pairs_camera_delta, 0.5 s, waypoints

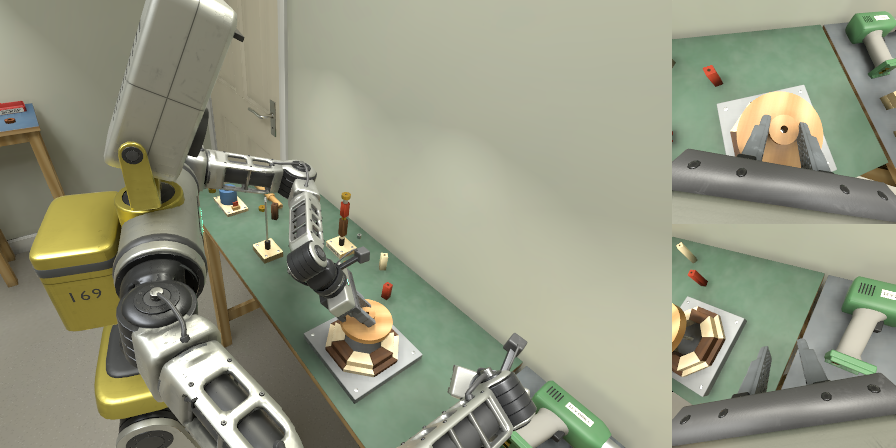R 257 296 719, 16 30 94, 94 25 -24, 36. L 67 195 857, 59 60 55, 14 59 -79, 35. Base. Camera 780, 7 -81 -59

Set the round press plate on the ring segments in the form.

R: position x=+0 y=+0 z=+0 | L: position x=+0 y=+10 z=+8 grip=-12 | base forward=+0 left=+0 turn_left=+0.0
